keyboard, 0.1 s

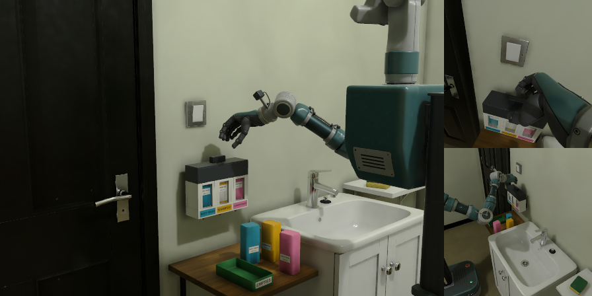R 22 215 1573, -57 82 -8, -55 -31 78, 55, tips 15 12 125, 21 82 126, 4 82 125, -12 83 122, -27 85 109. Base. Camera 1384, 0 15 99, 100 1 0

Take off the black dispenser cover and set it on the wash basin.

> a3 f3 w3 q1 l1 x7 thumb 0 5 0 index 0 -5 0 middle 0 -4 0 ring 0 -4 0 little 0 -5 0
